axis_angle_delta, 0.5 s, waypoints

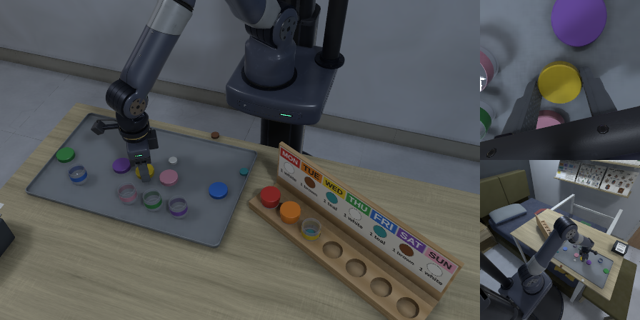R 493 -187 18, 1 0 -100, -84 -54 -1, 45. Base. Camera 1118 302 871, -63 -24 -74, -34 94 -1

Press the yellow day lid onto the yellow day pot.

position: 0.0 0.1 1.8; rotation: 0.68 0.62 -0.41 0.4; gripper: 3.7
base: 0.0 0.0 0.0
